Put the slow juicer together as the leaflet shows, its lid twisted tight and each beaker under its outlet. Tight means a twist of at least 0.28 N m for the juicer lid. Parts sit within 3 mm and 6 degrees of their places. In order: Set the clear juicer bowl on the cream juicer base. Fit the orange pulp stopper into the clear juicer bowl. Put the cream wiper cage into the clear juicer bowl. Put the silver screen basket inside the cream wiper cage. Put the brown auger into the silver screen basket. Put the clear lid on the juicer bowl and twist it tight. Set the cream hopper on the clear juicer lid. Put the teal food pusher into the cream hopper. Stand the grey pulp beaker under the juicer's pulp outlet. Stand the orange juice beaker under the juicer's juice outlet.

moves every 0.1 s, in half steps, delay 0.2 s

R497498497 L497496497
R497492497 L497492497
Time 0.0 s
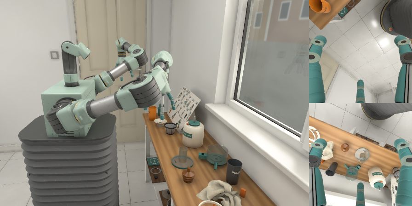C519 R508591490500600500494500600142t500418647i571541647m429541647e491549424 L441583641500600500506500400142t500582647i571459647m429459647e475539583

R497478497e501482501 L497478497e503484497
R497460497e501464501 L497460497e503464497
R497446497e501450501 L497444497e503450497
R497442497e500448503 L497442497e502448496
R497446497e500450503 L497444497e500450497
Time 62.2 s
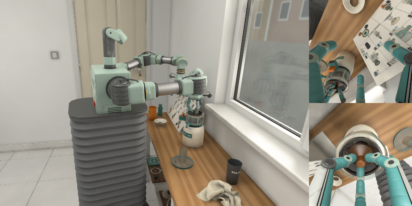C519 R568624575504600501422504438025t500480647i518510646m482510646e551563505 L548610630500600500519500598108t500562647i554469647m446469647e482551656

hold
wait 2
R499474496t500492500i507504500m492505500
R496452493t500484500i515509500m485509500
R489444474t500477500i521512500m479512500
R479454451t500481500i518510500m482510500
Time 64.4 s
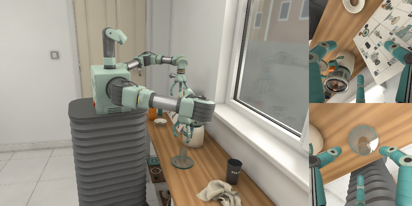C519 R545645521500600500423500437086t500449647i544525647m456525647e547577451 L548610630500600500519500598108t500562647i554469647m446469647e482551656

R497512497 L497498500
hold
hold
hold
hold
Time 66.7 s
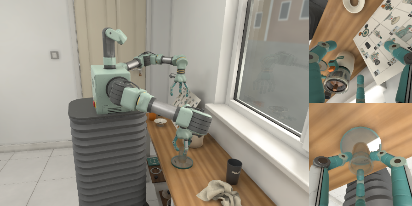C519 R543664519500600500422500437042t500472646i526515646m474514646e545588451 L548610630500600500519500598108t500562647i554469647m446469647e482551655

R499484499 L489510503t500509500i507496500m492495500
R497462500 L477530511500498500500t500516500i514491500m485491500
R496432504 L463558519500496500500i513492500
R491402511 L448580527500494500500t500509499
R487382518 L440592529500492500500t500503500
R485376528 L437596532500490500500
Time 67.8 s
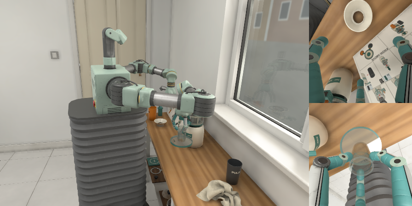C519 R541629526500600500423500437041t500473645i525515646m474515646e549569457 L531639639500600500510500600142t500579647i568460647m431460647e467569667

R518396571 L440596529500490500500
R528406579 L448586524
R539418585 L463568519500496500500
R550436590 L479542509
R561452594t500525488m532483481 L489518503
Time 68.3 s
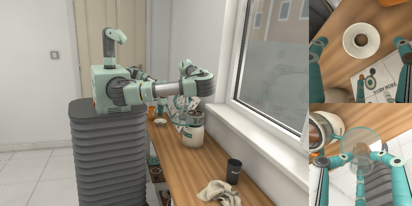C519 R544604542500600500423500437041t500473645i525515646m475515646e551552473 L517662647500600500502500600142t500579647i568460647m431460647e455581671

R570472594 L496502498
R577488593
R573506583
R563520567
R544532541
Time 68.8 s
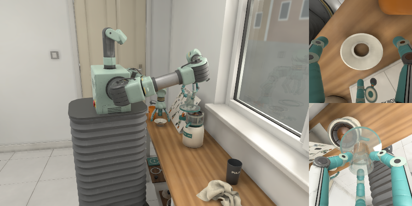C519 R559594565499600499423499437041t500473646i526515646m475515645e549543496 L514668648500600500501500600142t500579647i568460647m431460647e452584672

R521542516
R506538500
hold
R499504496
hold
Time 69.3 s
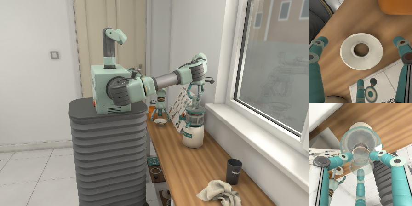C519 R568602576499600500423499437041t500473646i526515646m475515645e548548508 L514668648500600500501500600142t500579647i568460647m431460647e452584672

hold
hold
hold
R499498493 L499496499
hold
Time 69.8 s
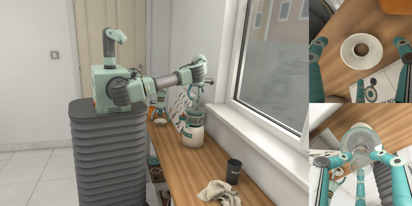C519 R568603576500600500423500437041t500473646i526515646m475515645e548548508 L514668648500600500501500600142t500579647i568460647m431460647e452584672

hold
hold
R497504497
R497512497
R497518497499500501500
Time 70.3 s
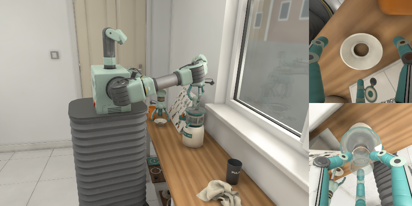C519 R568603575500600500423500437041t500473646i526515646m475515645e548548507 L514668648500600500501500600142t500579647i568460647m431460647e452584672

R499518496
R497510497
hold
hold
R499502496500518500500
R497502494500540500500
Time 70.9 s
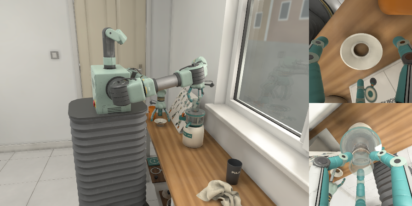C519 R568606575499600499422499437041t500473646i526515646m475515645e548550508 L514668648500600500501500600142t500579647i568460647m431460647e452584672

R497504494500562500500
R497504494500572500500
R497502494500580500500i467482480
R497502494500582500500e503524503
R497502494500582500500
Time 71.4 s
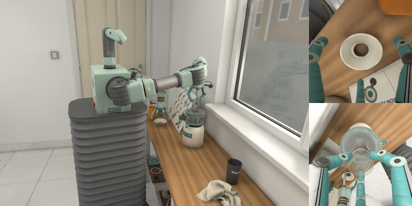C519 R568607575500600499406499466041t500473646i526514646m475515645e549552507 L514668648500600500501500600142t500579647i568460647m431460647e452584672

R497502494500582500500
R497502494500582500500
R496502496500582500500
R494502494500580500500
R494502494500578500500
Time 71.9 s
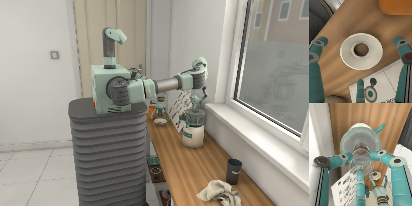C519 R569607575500600500405500531041t500473645i526515646m475515645e549555507 L514668648500600500501500600142t500579647i568460647m431460647e452584672

R494502494501568501500 L499496499
R496502496501556501500
R496502496500544500500
R496500496500536500500t500524489i465484480
R494500494500532500500m529480482
